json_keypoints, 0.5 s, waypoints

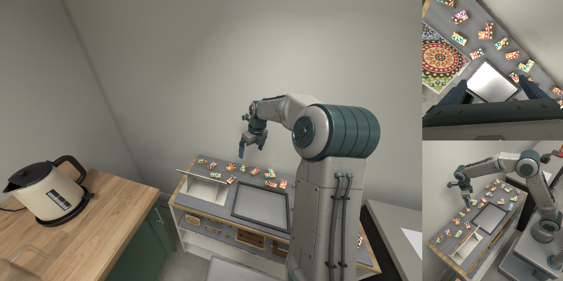R 586 142 1051, 0 0 -100, 71 -71 0, 110. Base. Camera 6 174 1555, 75 22 -62, 28 -96 0
{"arm": {"points": [586.1, 141.4, 1170.7, 540.5, 187.7, 1050.7, 632.1, 95.6, 1050.6]}, "base": [0.0, 0.0, 0.000]}

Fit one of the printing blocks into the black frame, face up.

{"arm": {"points": [631.3, 133.7, 1137.2, 594.9, 165.5, 1018.3, 679.6, 132.4, 1018.3]}, "base": [0.1, 0.0, 0.000]}
